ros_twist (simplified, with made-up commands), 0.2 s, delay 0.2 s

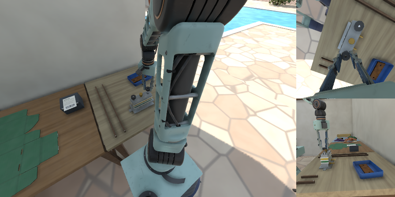R 388 -160 162, 0 1 -100, 78 63 1, 33. Camera -15 94 625, 54 -34 -77, -54 -84 0

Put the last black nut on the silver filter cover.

twist: {linear: {x: 0.001, y: 0.000, z: -0.025}, angular: {x: 0.00, y: 0.00, z: 0.00}}
gripper: {position: 0.023}
